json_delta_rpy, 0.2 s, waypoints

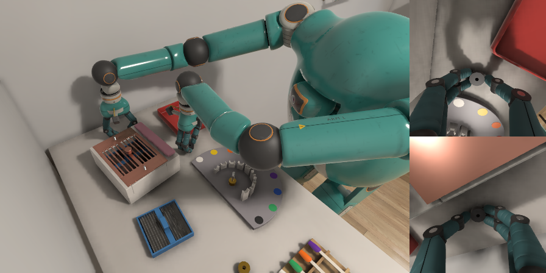R 647 -282 19, 0 0 -100, 100 4 0, 23, tips 0 -21 145, 12 19 147, -12 18 146. L 434 -159 19, 1 0 -100, -75 -66 0, 22, tips 0 20 146, 12 -19 147, -12 -19 147. Base. Camera 589 418 629, -24 -68 -69, -95 32 2

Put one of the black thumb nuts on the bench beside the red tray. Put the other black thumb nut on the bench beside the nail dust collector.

{"right": {"position": {"x": 0.2, "y": 0.3, "z": 0.2}, "rotation": {"roll": 0.0, "pitch": 0.2, "yaw": 0.0}, "grip": 0.28, "thumb": {"thumb_x": 0.0, "thumb_y": -5.5, "thumb_z": 0.0}, "index": {"index_x": 0.0, "index_y": 7.5, "index_z": 0.0}, "middle": {"middle_x": 0.0, "middle_y": 8.0, "middle_z": 0.0}}, "left": {"position": {"x": 0.5, "y": 0.1, "z": -0.6}, "rotation": {"roll": 0.0, "pitch": 0.2, "yaw": 0.1}, "grip": 0.28, "thumb": {"thumb_x": 0.0, "thumb_y": 6.5, "thumb_z": 0.0}, "index": {"index_x": 0.0, "index_y": -7.0, "index_z": 0.0}, "middle": {"middle_x": 0.0, "middle_y": -7.0, "middle_z": 0.0}}}
